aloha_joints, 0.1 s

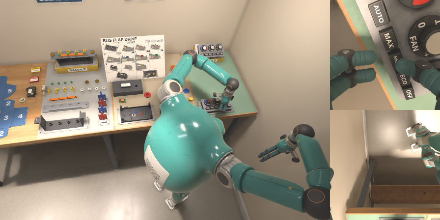R joints 3 132 20 126 -49 75 62, 291 -301 244, 0 0 -100, -93 36 0, 126, tips 0 -75 146, 12 74 147, -12 74 147. L joints 80 52 -70 115 -96 88 121, 390 117 58, 0 0 -100, 75 67 0, 21, tips 0 21 135, 12 -17 131, -12 -18 131. Torso joints 484. Base. Camera -450 -279 1217, 37 41 -83, 82 -57 8
[1.395, 0.911, -1.217, 2.006, -1.671, 1.536, 2.107, 0.17, 0.000, 0.021, 0.135, 0.012, -0.017, 0.131, -0.012, -0.018, 0.131, 0.047, 2.306, 0.344, 2.207, -0.853, 1.308, 1.087, 1.00, 0.000, -0.075, 0.146, 0.012, 0.074, 0.147, -0.012, 0.074, 0.147, 0.484, 0.000, 0.000, 0.000]

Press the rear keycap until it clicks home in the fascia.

[1.393, 1.044, -1.157, 2.082, -1.598, 1.548, 2.059, 0.27, 0.000, 0.028, 0.133, 0.012, -0.024, 0.131, -0.012, -0.025, 0.131, 0.041, 2.309, 0.345, 2.207, -0.852, 1.306, 1.085, 1.00, 0.000, -0.075, 0.146, 0.012, 0.074, 0.147, -0.012, 0.074, 0.147, 0.484, 0.000, 0.000, 0.001]
